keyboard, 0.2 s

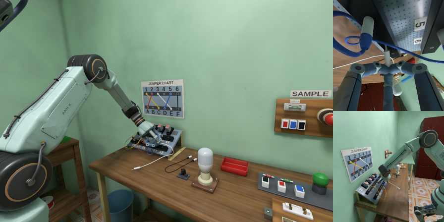R -59 336 784, 62 75 -24, 78 -63 1, 0, tips 0 -6 134, 6 4 134, -6 3 134. Base. Camera 418, -1 19 98, 100 5 0

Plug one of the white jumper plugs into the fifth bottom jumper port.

> a1 r1 w2
